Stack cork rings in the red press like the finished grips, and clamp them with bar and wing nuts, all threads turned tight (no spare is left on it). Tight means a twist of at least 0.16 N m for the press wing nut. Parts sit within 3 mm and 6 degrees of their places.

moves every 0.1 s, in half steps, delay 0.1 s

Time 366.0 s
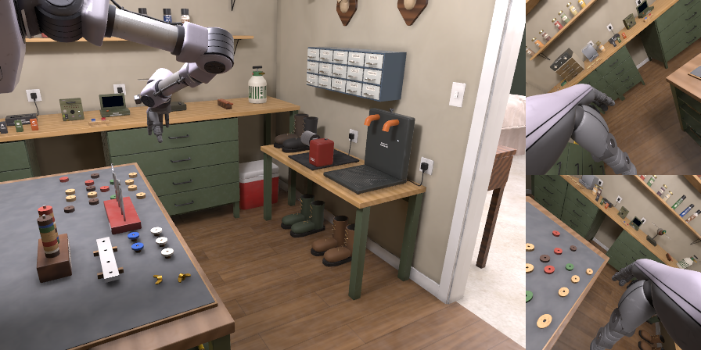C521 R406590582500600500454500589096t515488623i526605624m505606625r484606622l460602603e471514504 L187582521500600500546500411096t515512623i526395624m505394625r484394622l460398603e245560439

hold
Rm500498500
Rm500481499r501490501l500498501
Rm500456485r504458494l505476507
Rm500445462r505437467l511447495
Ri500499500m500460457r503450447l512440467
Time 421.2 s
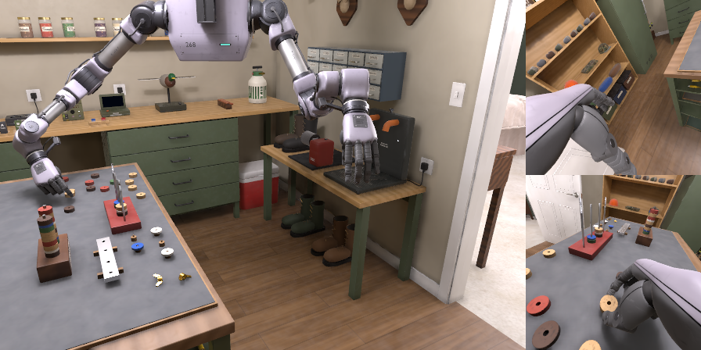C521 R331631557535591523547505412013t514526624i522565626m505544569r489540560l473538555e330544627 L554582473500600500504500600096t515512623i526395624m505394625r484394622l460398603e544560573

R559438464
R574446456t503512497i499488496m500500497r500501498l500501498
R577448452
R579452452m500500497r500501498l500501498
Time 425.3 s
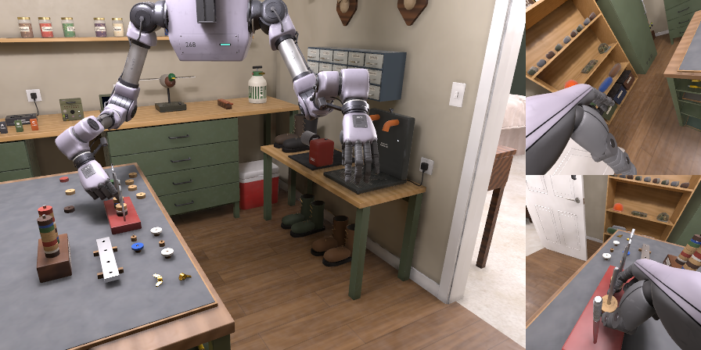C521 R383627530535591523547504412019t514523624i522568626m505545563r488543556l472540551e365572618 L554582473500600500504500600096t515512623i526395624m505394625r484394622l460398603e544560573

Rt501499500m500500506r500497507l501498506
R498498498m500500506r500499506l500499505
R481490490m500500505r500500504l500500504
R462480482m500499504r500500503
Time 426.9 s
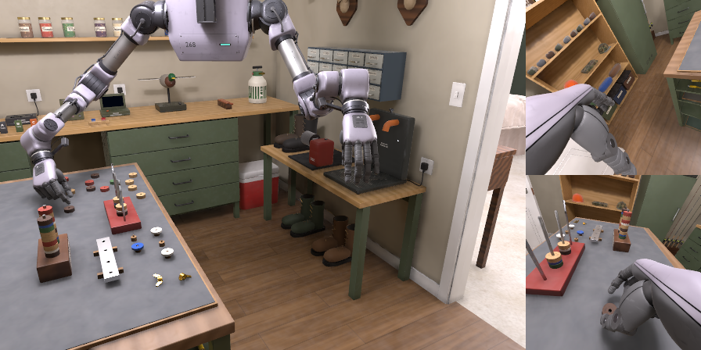C521 R338631538541591510515505401022t515521624i523573626m505543574r489540566l473538559e337552626 L554582473500600500504500600096t515512623i526395624m505394625r484394622l460398603e544560573

R500504500
hold
hold
R501514492
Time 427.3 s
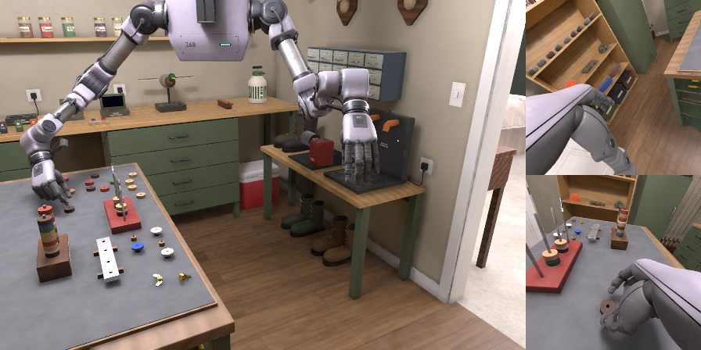C521 R338632538541591510514505401022t515521624i523573626m505543574r489540566l473538559e337552626 L554582473500600500504500600096t515512623i526395624m505394625r484394622l460398603e544560573

R503528486
R507532487
R504528496t500501500i500498500
R500520500t500505500i499495500
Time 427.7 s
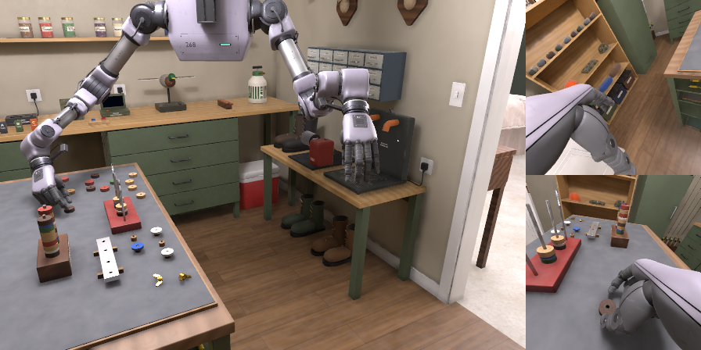C521 R339637536541590510514505401022t515521624i523573626m505543574r489540566l473538559e342557621 L554582473500600500504500600096t515512623i526395624m505394625r484394622l460398603e544560573

R500510500
R498504500t500504500i499495500
Rt500504500i499495500
Rt500501500i500498500
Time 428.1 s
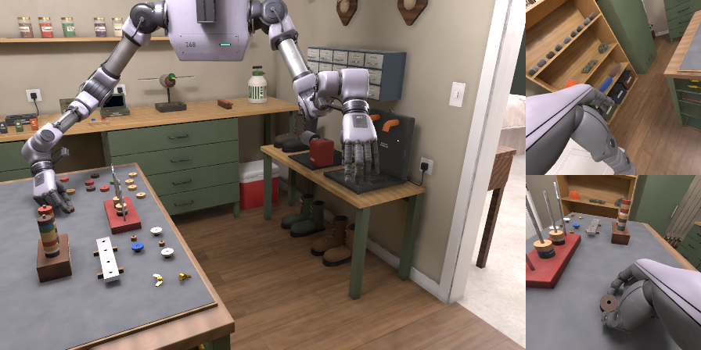C521 R339639536541591510514505401015t515525624i522567626m505543574r489540566l473538559e342558621 L554582473500600500504500600096t515512623i526395624m505394625r484394622l460398603e544560573

Rt500503499i499496499m500500499
Rt501508498i500492497m500500497r500500498l500500498
R500492500t501511497i499489496r500500497
R502482500i499490497m500500497l500500497
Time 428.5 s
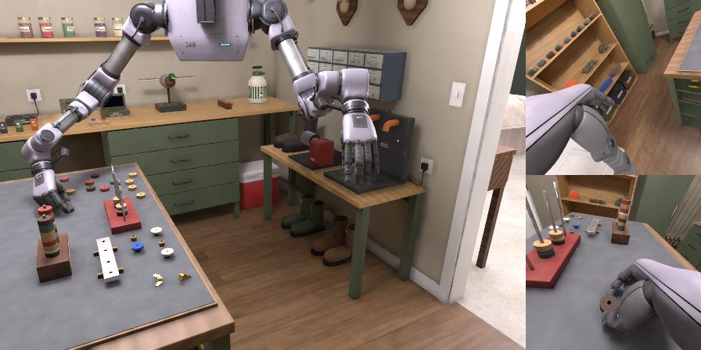C521 R339639536541591510514505401013t515526624i522565625m505543572r489540564l473538558e342557621 L554582473500600500504500600096t515512623i526395624m505394625r484394622l460398603e544560573

R502462500t501510498i499491498m500500497r500500497
R508446497500498500500t502506499i500495499m500500497r500500497l500500498
R529434493500492500500t502505499m500500497l500500498
R557432486500486498500t502506499i500494498m500500497r500501497l500500498
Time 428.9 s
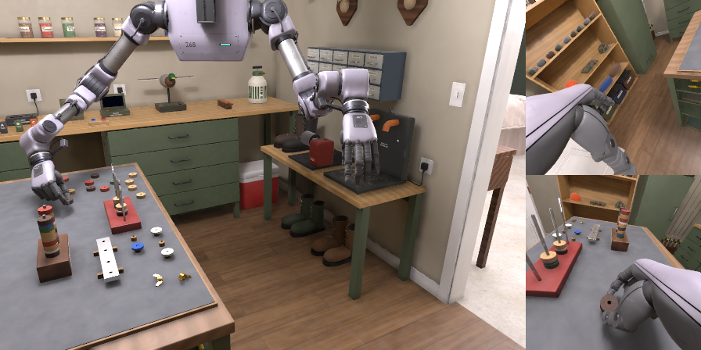C521 R342628536540591511517505402013t515526624i522566625m505543568r489540561l473538555e337552626 L554583473500600500504500600096t515512623i526395624m505394625r484394622l460398603e544560573

R575434482500482498500t501508499i499492498m500500497l500501498
R581436482500478500500i499491498m500500497r500501498l500501498
R581438482500478500500t501510498i499490498m500501498r500501498l500501498
R578440480500480498500t502511497i499489497m500501498l500501498
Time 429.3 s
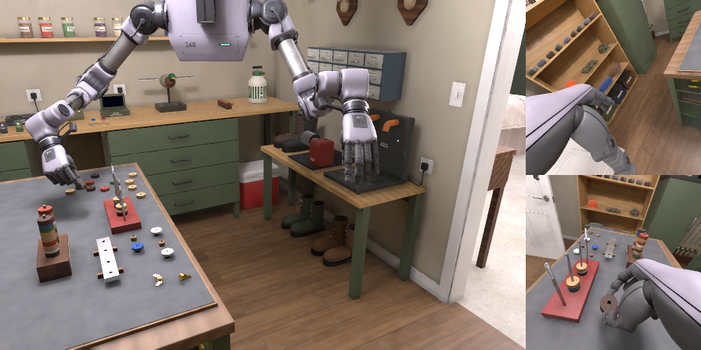C521 R358614532538591517531505405013t514526624i522565626m505544564r488542558l473539553e338553626 L554582473500600500504500600096t515512623i526395624m505394625r484394622l460398603e544560573

R582440479500480498500r500501498
R581442482500480498500m500501499r500501499l500501499
R567448485500482500500
R549458487500486500500
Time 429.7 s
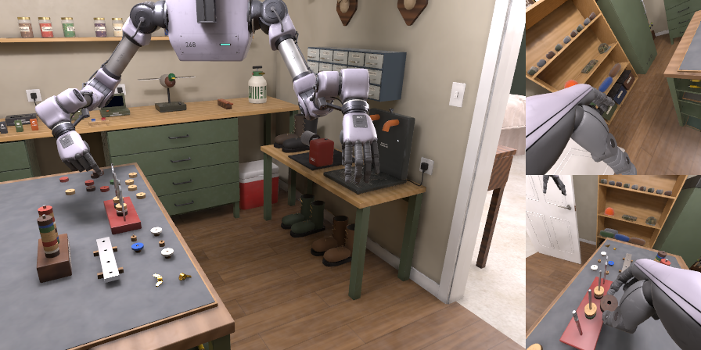C521 R375601528535591522545504411014t514526624i522565626m505545563r488543556l472540551e345560620 L554582473500600500504500600096t515512623i526395624m505394625r484394622l460398603e544560573

R527478493t502509498i499491497
R510496497t502508499i499492498
Rt502505499i500496499
Rm500499502r500499502l500499501
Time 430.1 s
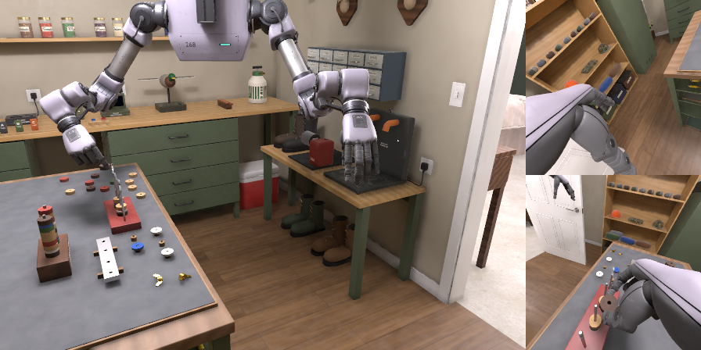C521 R378599527535591523547504412014t515526624i522565626m505545563r488543556l472540551e348562618 L554582473500600500504500600096t515512623i526395624m505394625r484394622l460398603e544560573

Rm500499503l500499502
Rt501505499r500499502
R502502502
R515504508
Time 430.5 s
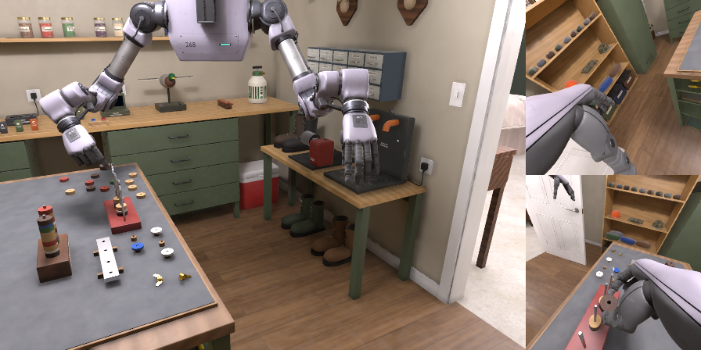C521 R378599527535591523547504412014t515526624i522566626m505544566r488542558l472539553e348562618 L554582473500600500504500600096t515512623i526395624m505394625r484394622l460398603e544560573

R528504515
R526508515
R517512510
R509514505
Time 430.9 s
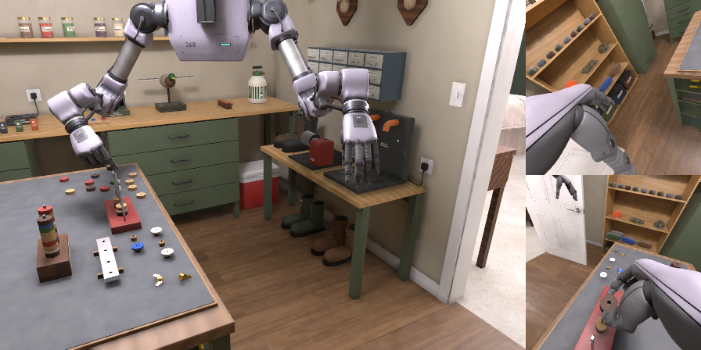C521 R383600530535591523547504412014t515526624i522566626m505544566r488542558l472539553e352565620 L554582473500600500504500600096t515512623i526395624m505394625r484394622l460398603e544560573

R502516502
R500518500
R500522500
R500534500
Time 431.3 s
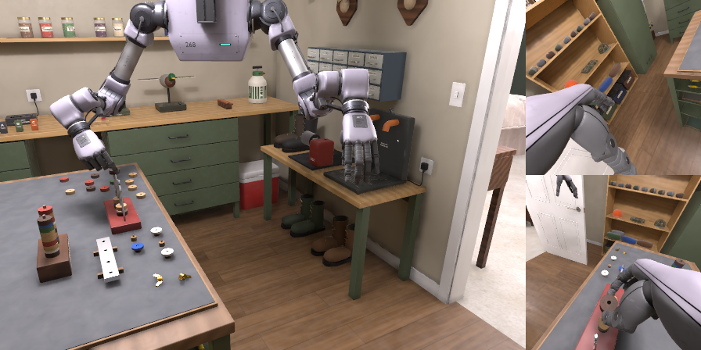C521 R384604530535591523547504412014t515526624i522566626m505544566r488542558l472539553e355566621 L554582473500600500504500600096t515512623i526395624m505394625r484394622l460398603e544560573

R500550500
R500564500
R500572500
R500562500i500494498m500500501r500500501l500500501
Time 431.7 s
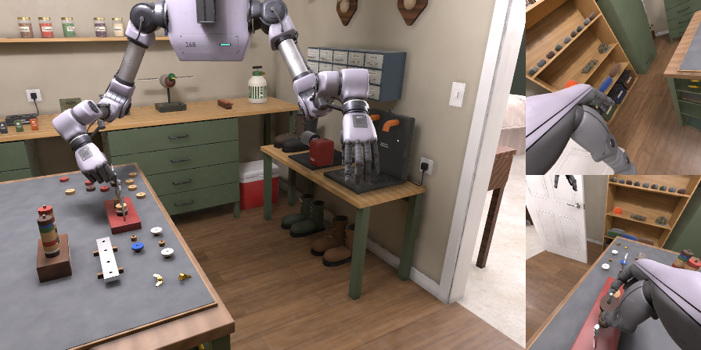C521 R384618531535590524548504412014t515526624i522566626m505544566r488542558l472539553e361570620 L554582473500600500504500600096t515512623i526395624m505394625r484394622l460398603e544560573

R500546500i500495499
R500526500t500502500i500499500m500500499r500500499l500500499
R500512500t500499500i500501500m500500499r500500499l500500499
hold
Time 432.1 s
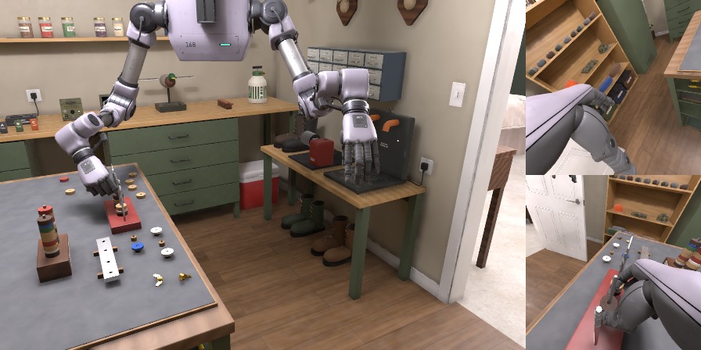C521 R384624530535591523547504412015t515525624i522567626m505544566r488542558l472539553e364571619 L554582473500600500504500600096t515512623i526395624m505394625r484394622l460398603e544560573

Rt500499500i500501500
Rt500499500i500501500
Rt500497500i500503500
Rt500496500i500504500
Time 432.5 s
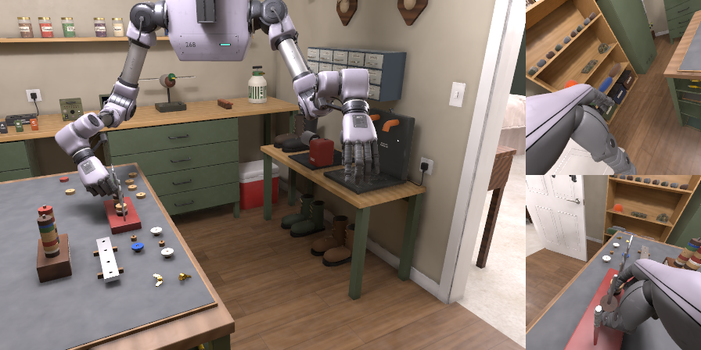C521 R384624530535591523547504412018t515523624i522568626m505544566r488542558l472539553e364571619 L554582473500600500504500600096t515512623i526395624m505394625r484394622l460398603e544560573

Rt500497500i500504500m500500504r500499504l500499503
Rt500499500m500500506r500499505l500499504
R485492493m500500506r500499506l500499505
R462478482m500500504l500499504
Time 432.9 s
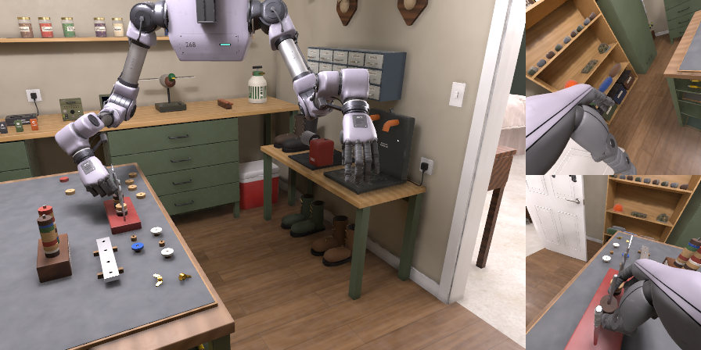C521 R383624530535591523547504412022t515521624i523572626m505544571r489540563l473538557e363571619 L554582473500600500504500600096t515512623i526395624m505394625r484394622l460398603e544560573

R438472486500498500500m500500503r500500503
R423476510500496500500
R428492546500494500500r500500501
R448512576500492500500
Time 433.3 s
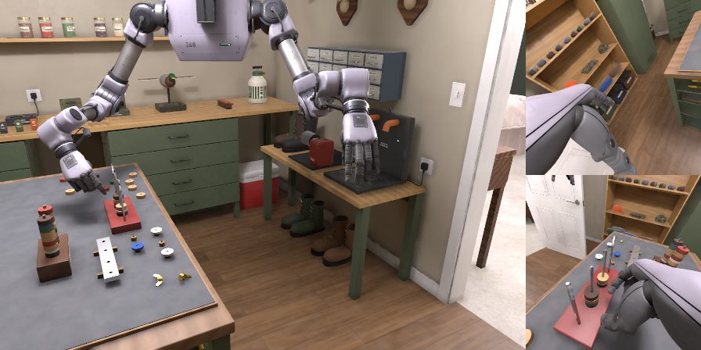C521 R368619532534591524550504413022t515521624i523572626m505544574r489540566l473537559e349563620 L554582473500600500504500600096t515512623i526395624m505394625r484394622l460398603e544560573

R464524594500492498500
R466526598500492498500
R466526600502492500500
R468524598500492500500
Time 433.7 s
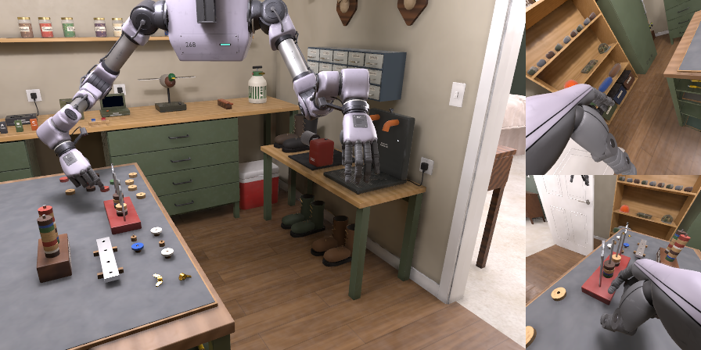C521 R360625553533591526555504417022t515521624i523572626m505544574r489540566l473537559e336550634 L554582473500600500504500600096t515512623i526395624m505394625r484394622l460398603e544560573

R466526598500492500500
R464526598502492500500
R471522585502492500500
R475516573500492500500
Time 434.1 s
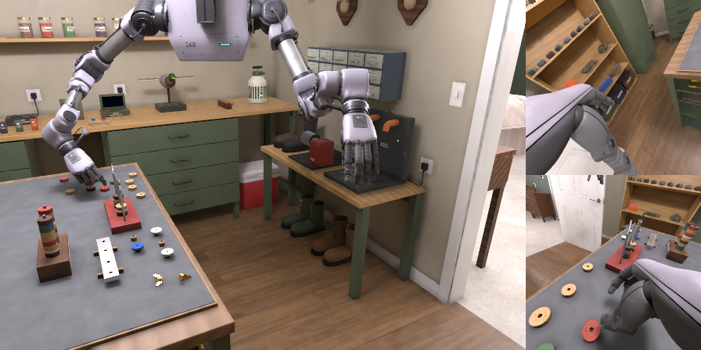C521 R353630574531591529560505420022t515521624i523572626m505544574r489540566l473537559e328536642 L554582473500600500504500600096t515512623i526395624m505394625r484394622l460398603e544560573

R483510548
R492506521
R500504502
hold
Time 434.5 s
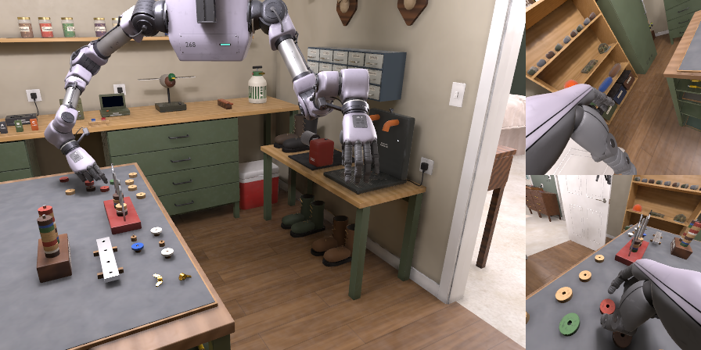C521 R351632581531591529562504421022t515521624i523572626m505544574r489540566l473537559e326533643 L554582473500600500504500600096t515512623i526395624m505394625r484394622l460398603e544560573

hold
R500502498
R503514494
R507526491
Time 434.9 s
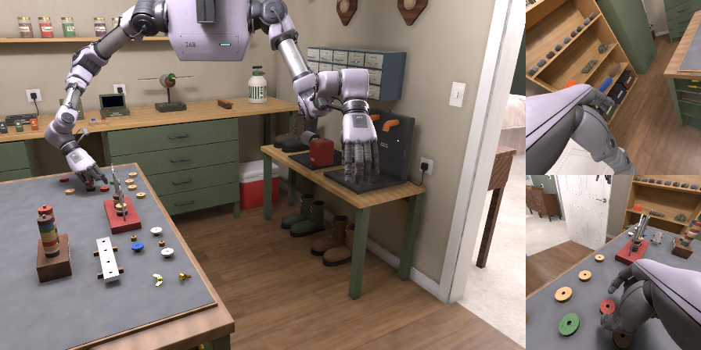C521 R351633580531591529562504421022t515521624i523572626m505544574r489540566l473537559e328535643 L554582473500600500504500600096t515512623i526395624m505394625r484394622l460398603e544560573

R509532493
R504528496t501502500i500498500
R502518498t500505500i499494500
R500510498500498500500
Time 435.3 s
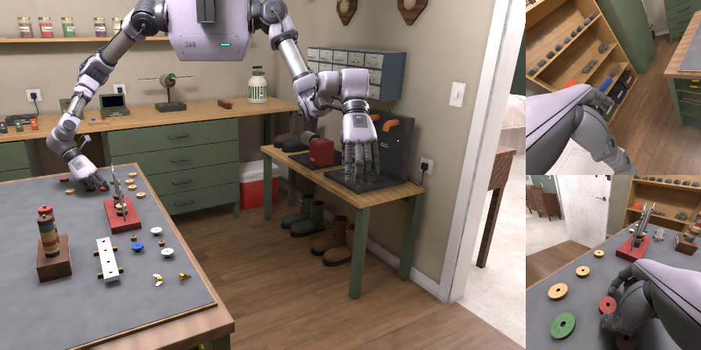C521 R352639579531591529562504421019t515523624i523570626m505544574r489540566l473537559e333543643 L554582473500600500504500600096t515512623i526395624m505394625r484394622l460398603e544560573

Rt500504500i500494500
R500502500500500500500t500504500i499496500
Rt501503499i500496499
Rt500507498i499492497m500500498r500500498l500500499
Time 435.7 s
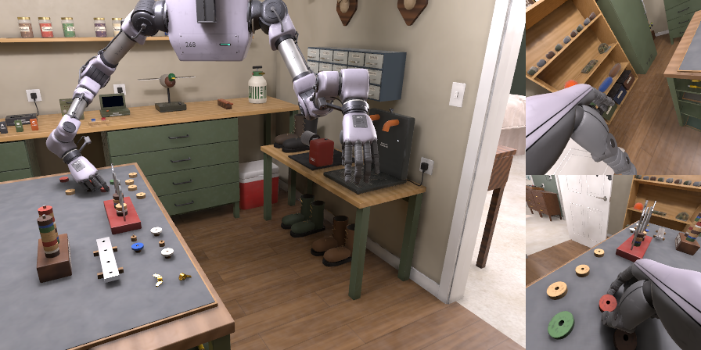C521 R352639579531590529562504422015t515525624i522566626m505544574r489540566l473537559e334544643 L554582473500600500504500600096t515512623i526395624m505394625r484394622l460398603e544560573

R500500502t501511497i499488496m500500497r500500497l500500497
R498492500t501508499i500493498m500500497r500500497
R500482500t501504499i500497499m500500497r500500497l500500498
R500462498m500500497r500500497l500500498
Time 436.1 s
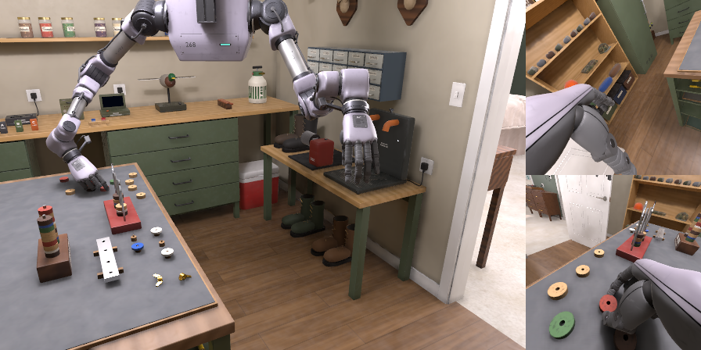C521 R352638579531590529562504422014t514525624i522565625m505544571r489540563l473537556e333542643 L554582473500600500504500600096t515512623i526395624m505394625r484394622l460398603e544560573

R503446490m500500497r500500497l500501498
R512442465500502500500m500500497r500501498
R526446437500506500500
R534452418500506498500
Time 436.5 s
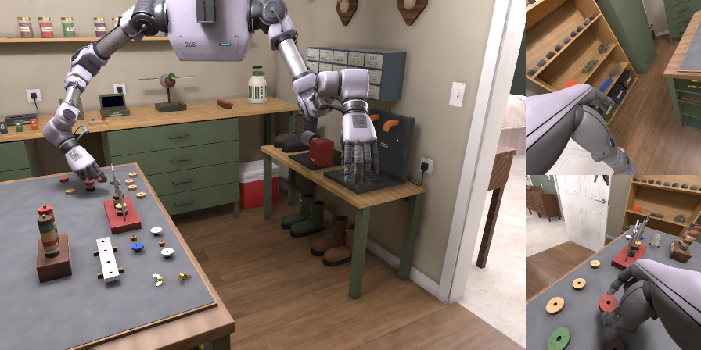C521 R355626571531591529561505421015t515525624i522566625m505544567r488541560l473538554e326534640 L554582473500600500504500600096t515512623i526395624m505394625r484394622l460398603e544560573

R533458414500506498500
R535462412500508500500
R535462412500508500500
R535462414500506500500
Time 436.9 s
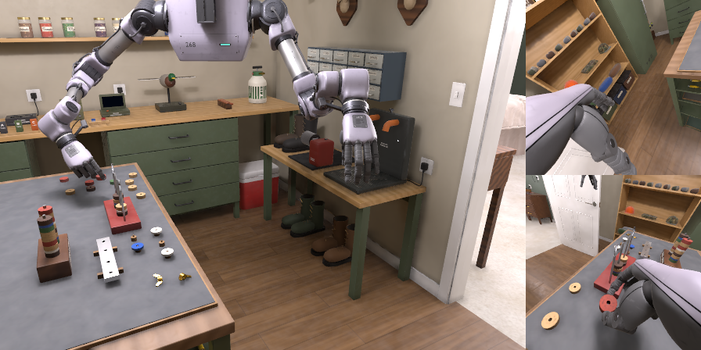C521 R362617552533590527556505418015t515525624i522566625m505544567r488541559l473538554e332545634 L554582473500600500504500600096t515512623i526395624m505394625r484394622l460398603e544560573

R533464414500506500500
R535462412498506500500
R533462414498506500500
R533462412500506500500
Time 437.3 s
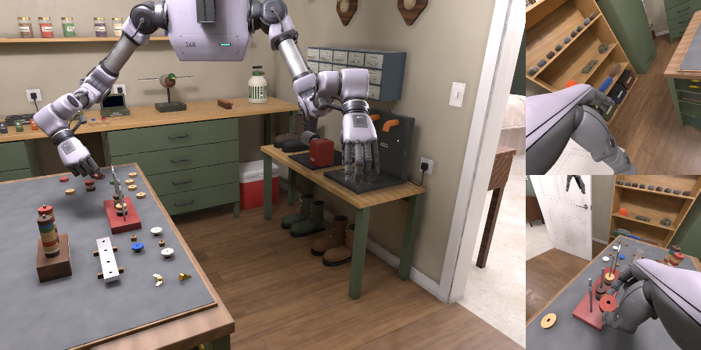C521 R370609533534591526553504415015t515525624i522566625m505544567r488541559l473538554e343558621 L554582473500600500504500600096t515512623i526395624m505394625r484394622l460398603e544560573

R535462412500508500500
R539462413500508500500
R542464423500506500500
R550472457
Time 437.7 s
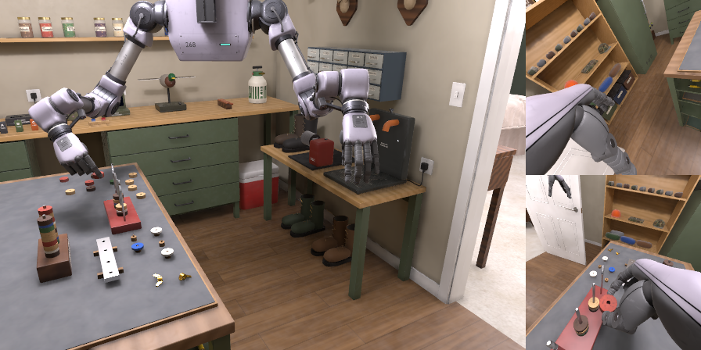C521 R378600515536590524548504412015t515525624i522566625m505544567r488541559l473538554e357566603 L554582473500600500504500600096t515512623i526395624m505394625r484394622l460398603e544560573

R552484493
R535496508
R513502505
hold
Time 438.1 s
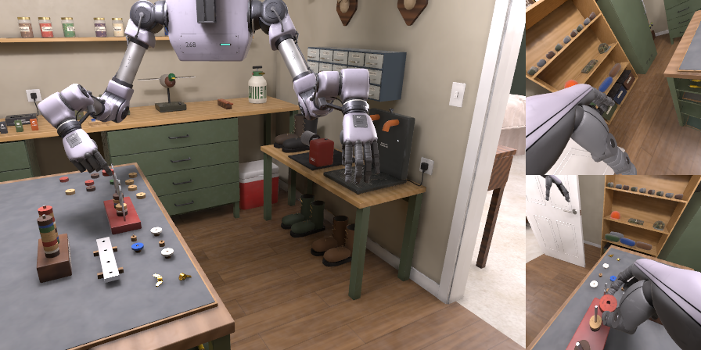C521 R385598514535590524548504412015t515525624i522566625m505544567r488541559l473538554e363569602 L554582473500600500504500600096t515512623i526395624m505394625r484394622l460398603e544560573

R498502500500502500500
hold
hold
R513502507
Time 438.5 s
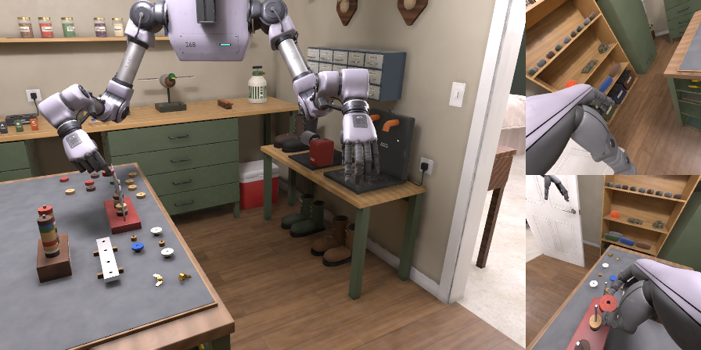C521 R385599514536590524547504412015t515525624i522566625m505544567r488541559l473538554e363569603 L554582473500600500504500600096t515512623i526395624m505394625r484394622l460398603e544560573

R526504513
R528508515
R517512510
R509514505
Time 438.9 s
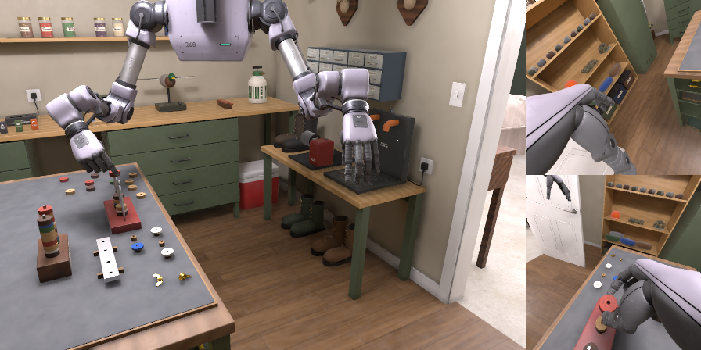C521 R390600517536590524547504412015t515525624i522566625m505544567r488541559l473538554e367571605 L554582473500600500504500600096t515512623i526395624m505394625r484394622l460398603e544560573

R502516500
R498518498
R500522500
R500534500
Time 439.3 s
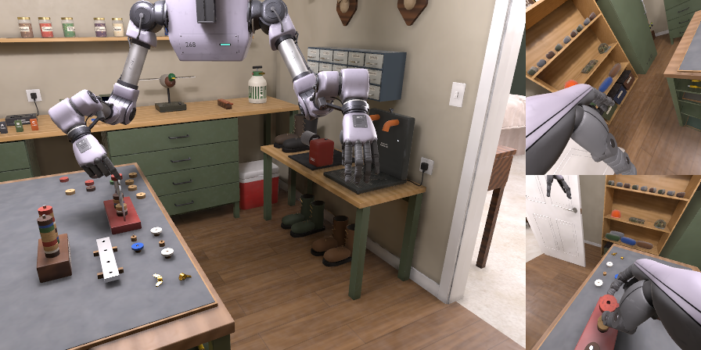C521 R390604517536590524547504412015t515525624i522566625m505544567r488541559l473538554e369572606 L554582473500600500504500600096t515512623i526395624m505394625r484394622l460398603e544560573

R500548500
R500564500
R500572502
R500562500t501506499i500494499l500501499
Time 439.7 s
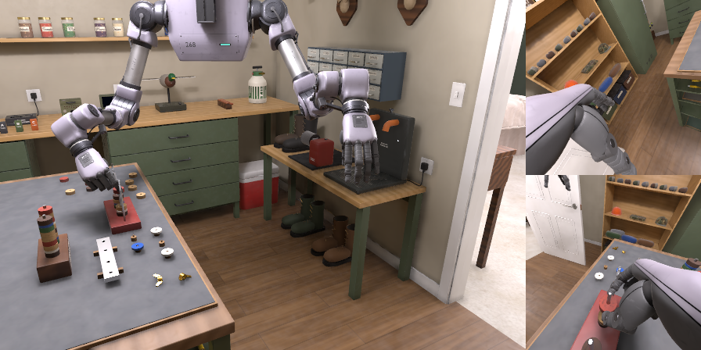C521 R390617517536590524547504412015t515525624i522566625m505544567r488541559l473538554e373573606 L554582473500600500504500600096t515512623i526395624m505394625r484394622l460398603e544560573

R500546500t501505499i500495499
R500526500t500501500i500499500l500499500
R500512500t500499500i500501500l500499501
hold
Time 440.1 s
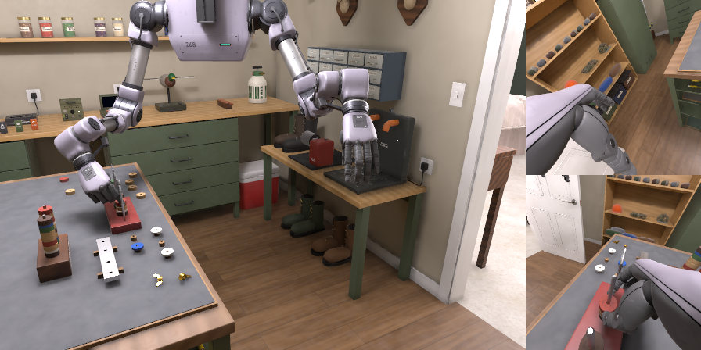C521 R390624517536590524547504412016t515525624i522567626m505544567r488541559l473538554e374574605 L554582473500600500504500600096t515512623i526395624m505394625r484394622l460398603e544560573

Rt500499500i500501500
Rt500499500i500501500
Rt500497500i500503500
Ri500503500m500500501r500500501
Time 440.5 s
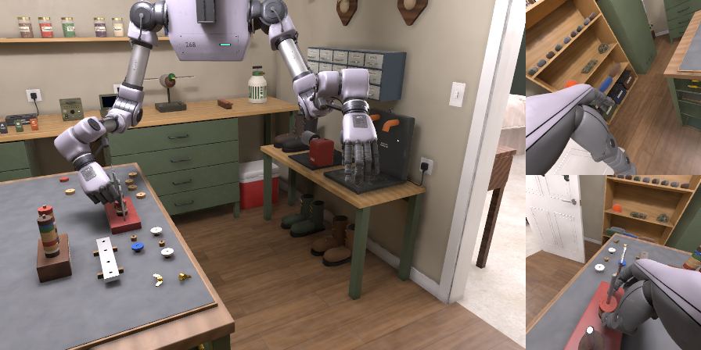C521 R390624517536590524547504412018t514523624i522568626m505544567r488541559l473538554e374574605 L554582473500600500504500600096t515512623i526395624m505394625r484394622l460398603e544560573

Ri500503500m500500504r500499503l500500503
R496498498i500502500m500500505r500499505l500499504
R479486488500498500500m500500505
R456476478500496500500i500501500m500500504r500500503l500500502
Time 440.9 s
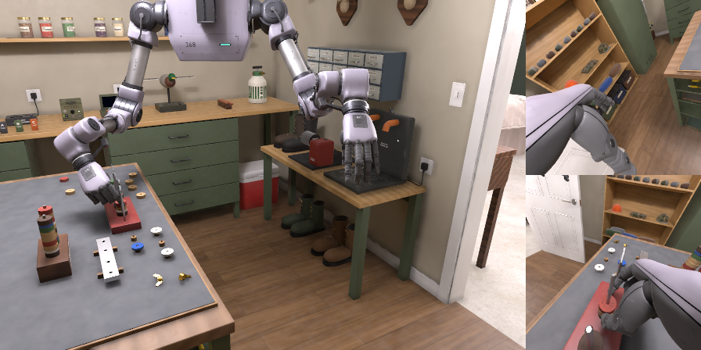C521 R388623516536590524548504412021t514521624i523571626m505544572r489540564l473537558e373573604 L554582473500600500504500600096t515512623i526395624m505394625r484394622l460398603e544560573

R432474485498496502500r500500502
R424484506498496502500l500500501
R436506545498498504500
R458526577496500504500
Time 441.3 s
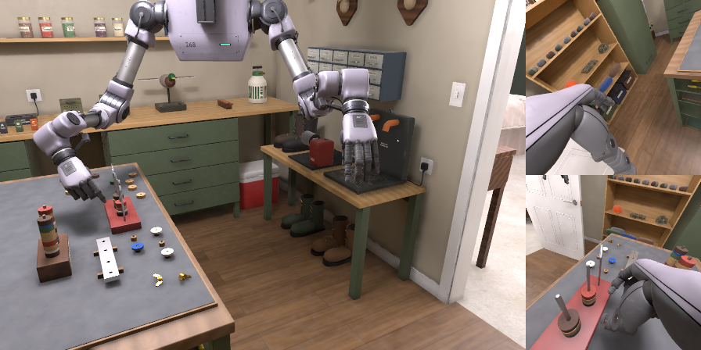C521 R374620518533591523550504413022t514521624i523572626m505544574r489540566l473537559e361568605 L554582473500600500504500600096t515512623i526395624m505394625r484394622l460398603e544560573

R474530595496500504500
R478522599498498504500
R484512600498496504500
R491506606498494502500
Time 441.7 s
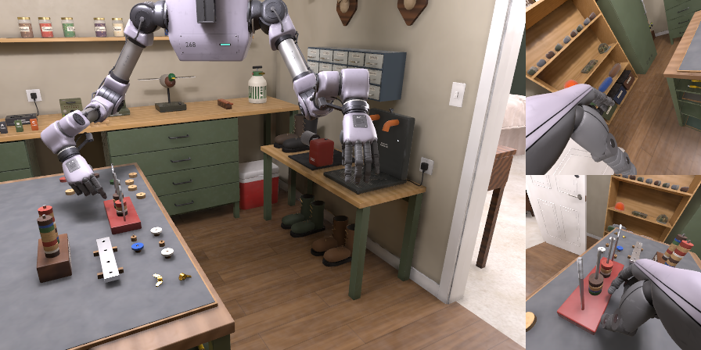C521 R369625539529593522551504414022t514521624i523572626m505544574r489540566l473537559e350563627 L554582473500600500504500600096t515512623i526395624m505394625r484394622l460398603e544560573

R499502605500494500500
R507500602502492498500
R514500599502492498500
R518502599504492496500
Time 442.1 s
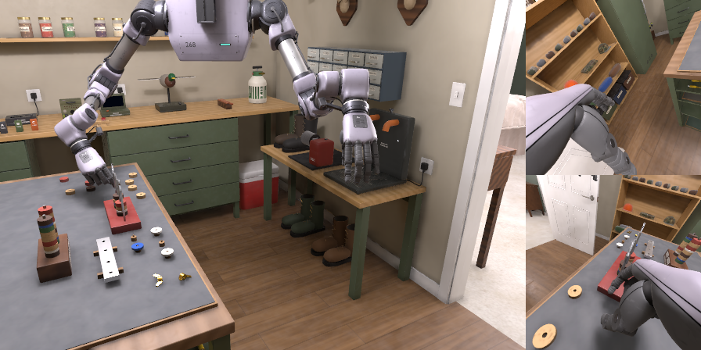C521 R370625562528593524556504417022t514521624i523572626m505544574r489540566l473537559e339549644 L554582473500600500504500600096t515512623i526395624m505394625r484394622l460398603e544560573

R524502600505490493500
R528506592505490493500
R523522566503492494500
R514538535502496496500
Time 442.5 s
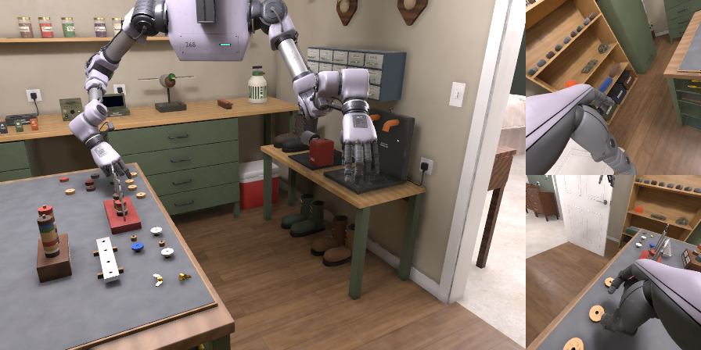C521 R375628581530591528561504421022t514521624i523572626m505544574r489540566l473537559e336540653 L554583473500600500504500600096t515512623i526395624m505394625r484394622l460398603e544560573

R507530513502498498500
R502514504
hold
hold
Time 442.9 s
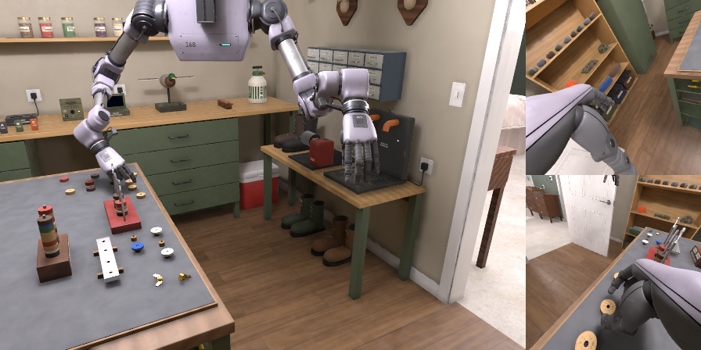C521 R376632583531591529562504422022t514521624i523572626m505544574r489540566l473537559e340544655 L554582473500600500504500600096t515512623i526395624m505394625r484394622l460398603e544560573

hold
R501514494
R505528489
R507532491
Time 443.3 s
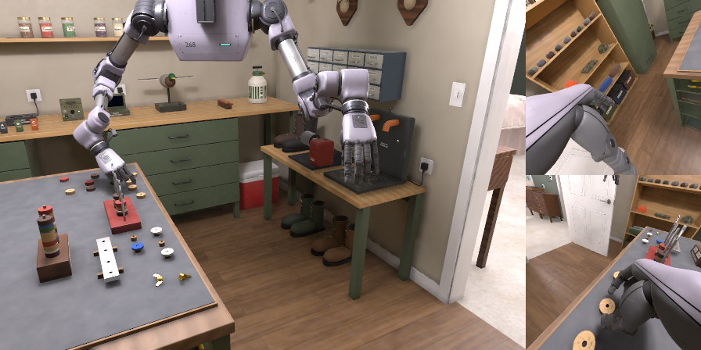C521 R377635582531590529562504421022t514521624i523572626m505544574r489540566l473537559e344549654 L554582473500600500504500600096t515512623i526395624m505394625r484394622l460398603e544560573

R504526496t501501501i500498500
R500518498t501504501i500495500
R500510500
R500504500t500506500i500495500
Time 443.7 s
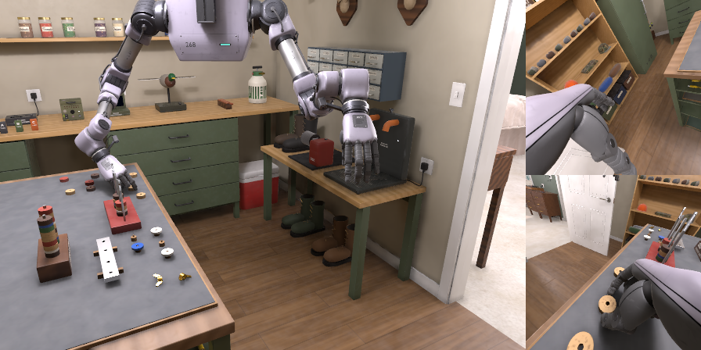C521 R377639581531590529562504422017t515524625i522568626m505544574r489540566l473537559e348553653 L554582473500600500504500600096t515512623i526395624m505394625r484394622l460398603e544560573

Rt500506500i500495500
Rt500505499i500496499
Rt500509497i499492497m500500497r500500497l500500498
R500500500t500513496i499489496
